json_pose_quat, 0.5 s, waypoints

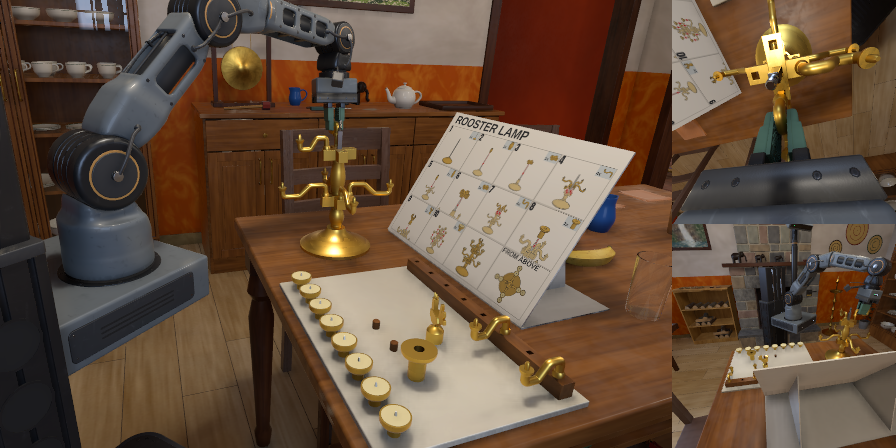R 578 -136 1042, -10 -10 -99, -69 72 0, 11. Base. Camera -406 -669 1211, 83 44 -35, 48 -88 4
{"arm": {"position": [0.578, -0.136, 1.042], "rotation": [0.066, 0.370, -0.926, 0.029], "gripper": 0.011}, "base": [0.000, 0.000, 0.000]}

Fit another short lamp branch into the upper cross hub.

{"arm": {"position": [0.578, -0.135, 1.025], "gripper": 0.000}}
